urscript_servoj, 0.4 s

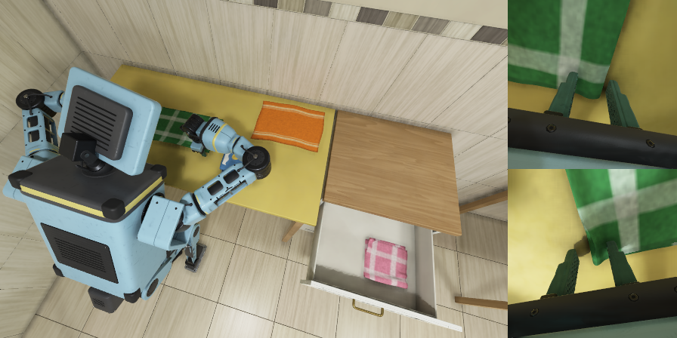R joints 135 45 -99 122 -87 85 -14, 445 -174 842, 4 0 -100, 100 1 4, 38. L joints 135 45 -99 121 94 -84 -14, 447 175 842, 3 0 -100, -100 0 -3, 38. Torso joints 296. Base. Camera -12 -561 1787, 41 13 -90, 29 -96 -1
servoj([2.3532, 0.7783, -1.7261, 2.1301, -1.5116, 1.4759, -0.2390]) # right
rq_move(168) # right
servoj([2.3556, 0.7789, -1.7284, 2.1156, 1.6434, -1.4735, -0.2431]) # left
rq_move(167) # left
set_torso([0.296])
set_base([0.000, 0.000, 0.0000])

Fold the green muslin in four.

servoj([2.3968, 0.7206, -1.6754, 1.9441, -1.4215, 1.5476, -0.3657]) # right
servoj([2.4182, 0.7314, -1.7036, 1.9443, 1.7408, -1.5286, -0.3701]) # left
